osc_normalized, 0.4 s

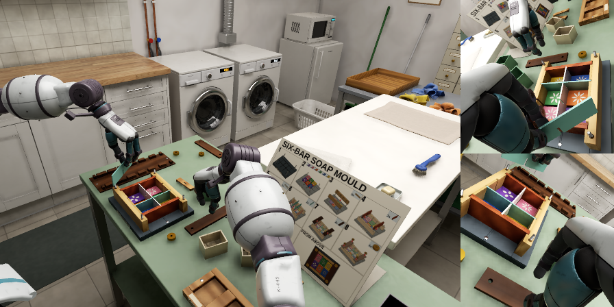R 721 -182 75, 0 0 -100, 26 97 0, 14, tips 22 34 153, 23 82 155, 8 54 93. L 672 139 145, 0 1 -100, -36 93 0, 0, tips 22 -49 153, 34 -68 154, 10 -67 155. Base. Camera 116 -646 728, 72 46 -52, 56 -83 4

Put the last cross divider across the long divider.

[0.000, 0.000, 0.000, 0.000, 0.000, 0.000, 0.76, 0.000, 0.000, 0.000, 0.000, 0.000, 0.000, 0.000, 0.000, 0.000, 0.082, -0.501, -0.112, 0.011, -0.003, -0.774, 1.00, 0.000, 0.000, 0.000, 0.000, 0.000, 0.000, 0.000, 0.000, 0.000, 0.000, 0.000, 0.000]
